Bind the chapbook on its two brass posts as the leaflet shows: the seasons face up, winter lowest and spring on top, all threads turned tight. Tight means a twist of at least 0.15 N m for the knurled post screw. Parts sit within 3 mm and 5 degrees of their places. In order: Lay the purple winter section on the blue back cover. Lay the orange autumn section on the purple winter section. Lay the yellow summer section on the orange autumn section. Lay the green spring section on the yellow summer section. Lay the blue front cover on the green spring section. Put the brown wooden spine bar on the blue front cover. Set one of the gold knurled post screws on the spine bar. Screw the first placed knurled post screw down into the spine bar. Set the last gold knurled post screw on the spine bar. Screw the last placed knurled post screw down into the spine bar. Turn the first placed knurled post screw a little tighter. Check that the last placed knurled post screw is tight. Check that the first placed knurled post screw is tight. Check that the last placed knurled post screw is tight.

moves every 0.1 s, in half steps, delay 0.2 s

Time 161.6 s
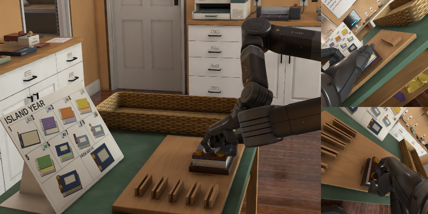C517 R539647604500600500404500528019t516523607i517570608m507543568r490542559l478541553e579563669 L558659625475596513584529455030t555396575i527356597m504346602r483355597l460377585e556600538

R500498498498384498500m500501503r500500502l500500502
R500496498498404500500r500500502
R496494498498438502500r500500502 Lm501506506
R498496498498466500500m500500501r500500502l501500501
R498498498500478500500
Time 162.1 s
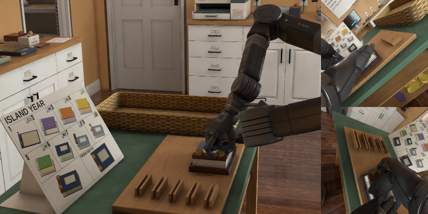C517 R539647604501600501417501445019t517523607i517571607m506544574r490541563l478540558e587556677 L558659625474596513584529455030t555396575i527356597m504346602r483355597l460377585e556600538

R500498498500480500500
R500498500500480500500r500499501l500499501
R504498500500480498500e491466469 Lm500506507
R502498498500480500500e494478478
R498498500500480500500
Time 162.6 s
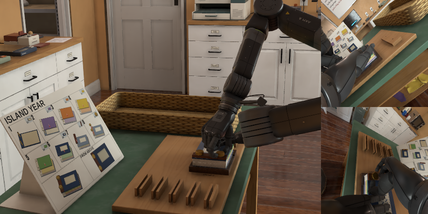C517 R539647604500600500433500426019t517524607i517571607m506544574r490541565l479540559e586547671 L558659625474596513584529455030t555396575i527356597m504347602r483355597l460377585e556600538

R498498500500480500500t500499499e503514514 Lm500506506l499500500
R502498498500478500500 Lm500506506
R504498496500472500500
R502500498500456500500t499499500e515602561
R502498500500438500500
